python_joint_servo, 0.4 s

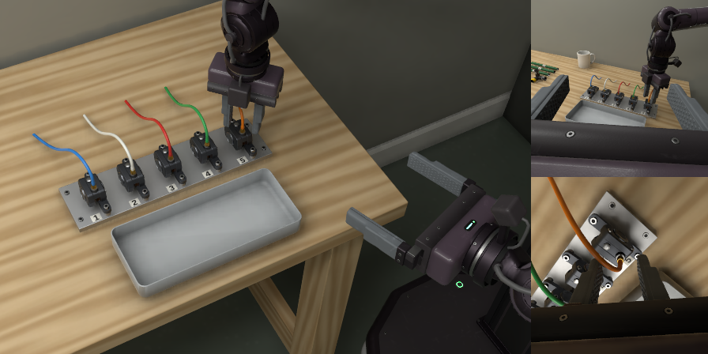R joints 40 60 -53 90 -80 -23 65, 449 -352 78, 2 -1 -100, -71 71 -2, 38. L joints 6 35 -12 117 -51 12 -141, 468 24 333, 31 -95 -7, -95 -31 -2, 110. Torso joints 873. Camera 922 453 1084, -35 -53 -78, -87 49 5
right.servo_j([0.705, 1.044, -0.931, 1.575, -1.399, -0.408, 1.140])
right.gripper.move(0.038)
left.servo_j([0.109, 0.612, -0.201, 2.036, -0.883, 0.202, -2.460])
left.gripper.move(0.110)
torso.move(0.873)

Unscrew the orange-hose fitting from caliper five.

right.servo_j([0.733, 1.031, -0.978, 1.540, -1.387, -0.393, 1.131])
left.servo_j([0.110, 0.612, -0.201, 2.037, -0.884, 0.202, -2.458])
torso.move(0.872)
